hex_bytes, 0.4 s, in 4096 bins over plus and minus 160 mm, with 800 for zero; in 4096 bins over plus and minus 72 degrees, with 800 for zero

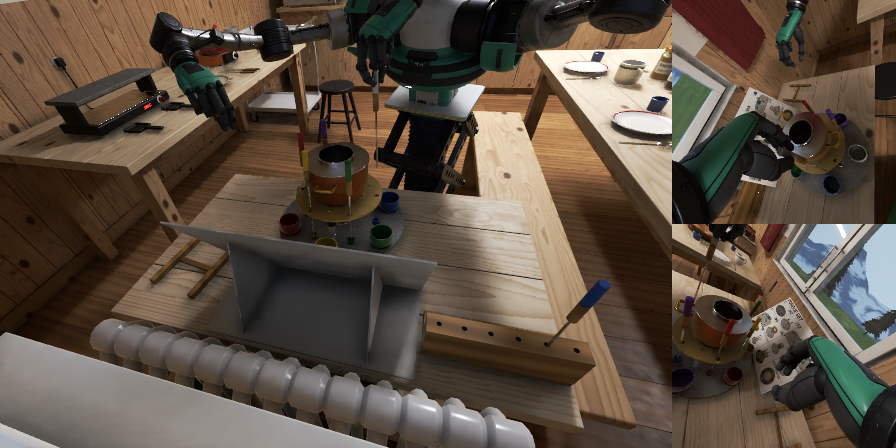R -269 268 653, 16 97 -19, 61 -25 -75, 22, tips 15 28 124, 23 65 126, 6 65 125, -10 41 66, -22 39 59. L 69 202 676, 1 100 0, 90 -1 44, 6, tips 15 -37 124, 24 -56 126, 6 -58 125, -10 -41 63, -22 -40 57. Base. Camera 1261, -5 67 74, 100 7 0

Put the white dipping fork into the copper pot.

800800800800800800C5F8008008008008008008008008008008008008008008009407AB8948027F6823FFF800800800800800800800800800800800800800800800800800800
